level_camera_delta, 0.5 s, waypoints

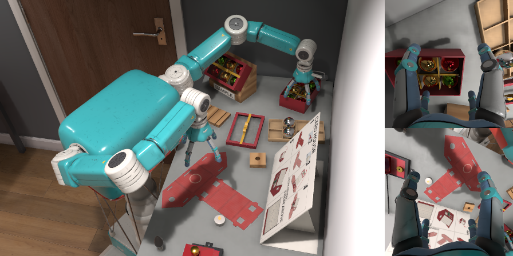R -73 1074 986, 0 100 0, 63 0 78, 126, tips 0 -73 123, 72 0 123, 0 72 123, -72 0 123. L 349 1252 1445, 0 100 0, 20 0 -98, 126, tips 0 73 123, 72 0 123, 0 -72 124, -72 0 124. Base. Camera 1341, -7 70 71, 100 9 0

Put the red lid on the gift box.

R500500500 L501499497500500500472t500483500i479500500m500519500r519500500 B500500500
